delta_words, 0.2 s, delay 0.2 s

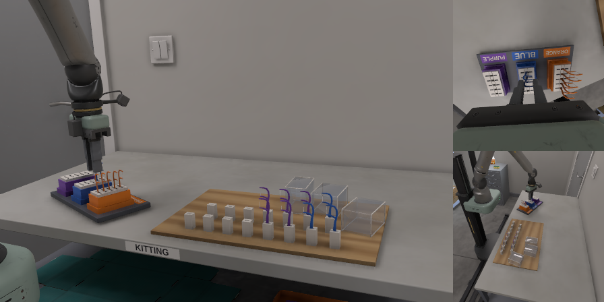R -320 267 1030, 1 100 -2, 66 -2 -75, 19. Base. Camera 359, -1 23 97, 100 5 0

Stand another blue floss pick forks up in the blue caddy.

R down 4 tipaway 0 close 2
